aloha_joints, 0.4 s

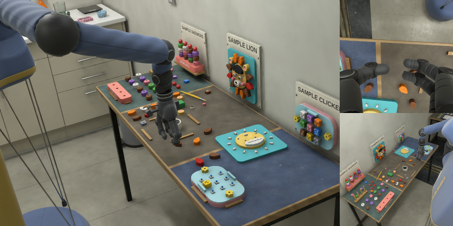R joints 86 105 -112 111 -65 -9 24, 342 -764 878, 0 -1 -100, 34 94 -1, 27, tips 0 -25 159, 15 24 161, -15 24 161. Torso joints 821. Base. Camera -620 -1880 1735, 59 67 -45, 71 -70 -11
[1.496, 1.834, -1.948, 1.944, -1.143, -0.154, 0.425, 0.17, 0.000, -0.025, 0.159, 0.015, 0.024, 0.161, -0.015, 0.024, 0.161, 0.821, 0.000, 0.000, 0.000]

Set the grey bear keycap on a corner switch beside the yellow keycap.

[1.524, 1.722, -1.996, 2.094, -1.151, -0.228, 0.671, 0.17, 0.000, -0.025, 0.159, 0.015, 0.024, 0.160, -0.015, 0.024, 0.161, 0.823, 0.000, 0.000, 0.000]
